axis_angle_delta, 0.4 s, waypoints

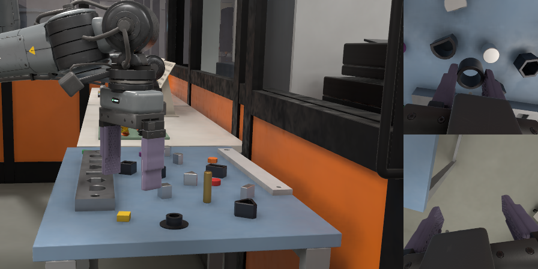R 330 -377 152, 0 0 -100, 51 -86 0, 94. L 417 281 73, 0 0 -100, 0 -100 0, 41. Base. Camera 290 -1086 333, 20 97 -17, 98 -19 3

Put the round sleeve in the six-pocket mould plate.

right position: 0.0 0.0 0.0; rotation: -0.75 0.33 -0.58 0.3
left position: -10.6 2.7 -0.3; rotation: 0.03 1.00 -0.04 0.2; gripper: 3.0
